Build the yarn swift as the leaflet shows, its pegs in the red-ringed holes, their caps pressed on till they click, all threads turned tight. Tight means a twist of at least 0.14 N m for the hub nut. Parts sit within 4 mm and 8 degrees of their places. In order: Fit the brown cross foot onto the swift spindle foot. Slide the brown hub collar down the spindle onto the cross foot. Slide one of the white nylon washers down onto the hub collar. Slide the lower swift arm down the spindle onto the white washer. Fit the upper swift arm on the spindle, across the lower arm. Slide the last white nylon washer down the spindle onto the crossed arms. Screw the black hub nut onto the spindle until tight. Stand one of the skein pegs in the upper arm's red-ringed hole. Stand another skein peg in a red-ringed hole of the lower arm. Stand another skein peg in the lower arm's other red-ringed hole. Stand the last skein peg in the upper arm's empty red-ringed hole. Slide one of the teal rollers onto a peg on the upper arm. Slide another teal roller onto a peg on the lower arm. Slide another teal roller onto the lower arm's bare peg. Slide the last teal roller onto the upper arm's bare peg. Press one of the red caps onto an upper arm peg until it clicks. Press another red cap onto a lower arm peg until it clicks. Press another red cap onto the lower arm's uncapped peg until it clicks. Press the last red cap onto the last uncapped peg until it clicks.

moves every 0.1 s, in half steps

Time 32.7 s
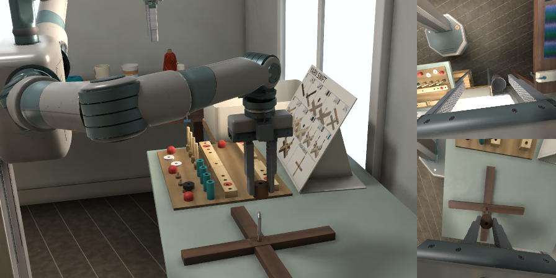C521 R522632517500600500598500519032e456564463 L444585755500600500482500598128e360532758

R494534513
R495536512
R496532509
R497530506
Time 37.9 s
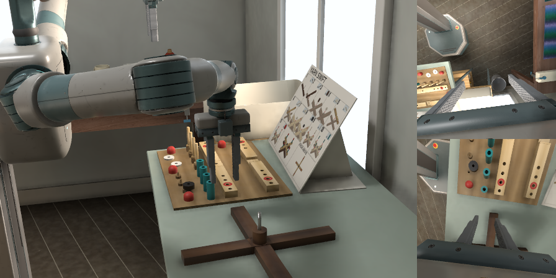C521 R502644564501600499598500519047e477560485 L444585755500600500482500598128e360532758

R439480630e559468609
R439480630e556468616
R439480630e552470625
R440478632e546470628
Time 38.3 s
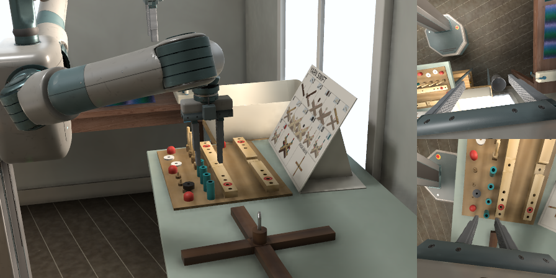C521 R492641586501600499598500519047e486554504 L444585755500600500482500598128e360532758

R440478632e539472632
R440478632e533472636
R441480629e525474638
R439480630e518478642
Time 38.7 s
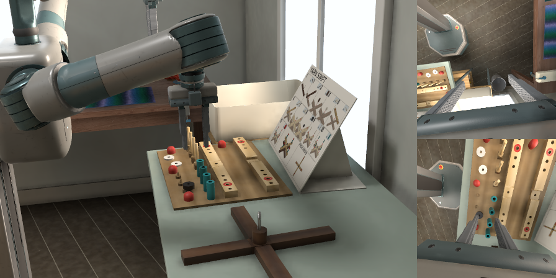C521 R483637608500600499598500519047e492549526 L444585755500600500482500598128e360532758

R441482629e511482642
R439492630e504488643
R441508626
R445538617
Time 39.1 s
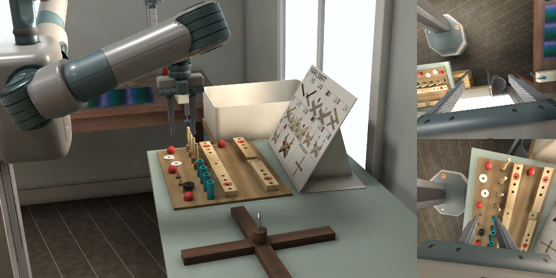C521 R474636629500600499598500519047e493546550 L444585755500600500482500598128e360532758

R452568601
R466596573
R478606545
R487598521
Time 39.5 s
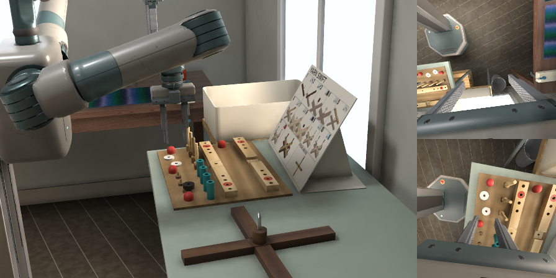C521 R467649643500600499598500519047e494554567 L444586755500600500482500598128e360532758

R493576508e508548526
R497546502
R497522499
hold
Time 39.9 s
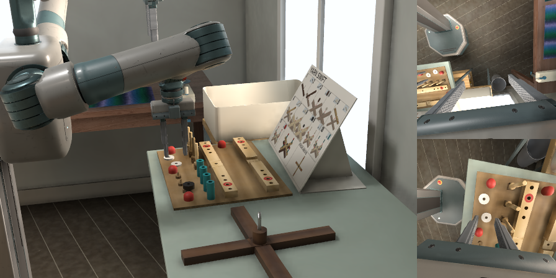C521 R467659644500600499598500519047e494560571 L444585755500600500482500598128e359532758

hold
hold
hold
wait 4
R500510496
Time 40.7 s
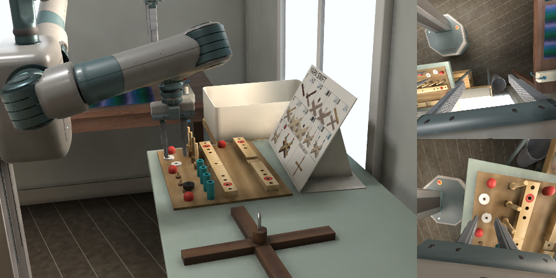C521 R467659644500600500598500519047e495560571 L444585755500600500482500598128e360532758

R500522496
R500534496
R499536498
R499528498
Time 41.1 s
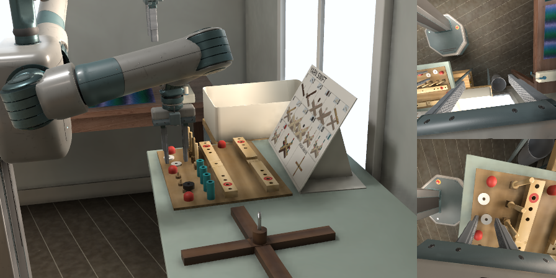C521 R467664644500600499598500519047e495563571 L444585755500600500482500598128e360532758

R497518499
hold
hold
hold
R498498497500500500475
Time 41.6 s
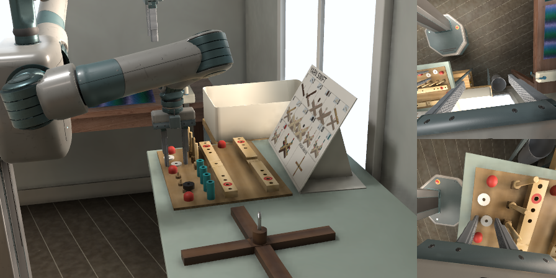C521 R467666644500600500598500519047e495565572 L444585755500600500482500598128e360532758

hold
hold
R499498498
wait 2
R499478498
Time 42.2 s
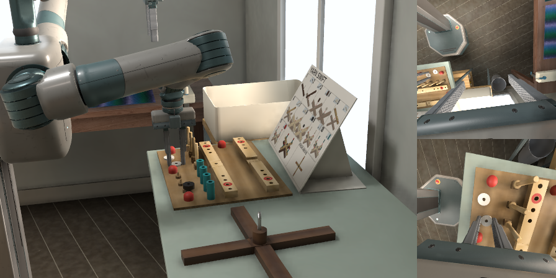C521 R467666644500600499598500519032e495565572 L444585755500600500482500598128e360532758

R500454496
R503420489
R509400476e494436457
R520398447e496434429
